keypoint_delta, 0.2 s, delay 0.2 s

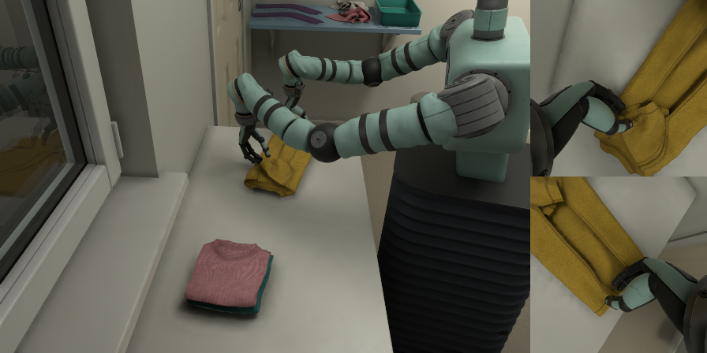R 127 703 1259, 64 75 -18, -72 67 20, 20, tips 12 23 104, 18 55 105, 3 55 105. L -1 696 1084, 60 73 -31, 66 -68 -33, 21, tips 13 -23 105, 18 -56 105, 3 -56 105. Base. Camera 1542, 1 58 82, 100 -1 0

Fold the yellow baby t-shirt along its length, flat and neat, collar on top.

R507478490495513524483513520t500499501i500501501m500500500 L503480505483518502486507501t500501499i500500500m500500500 B500500500
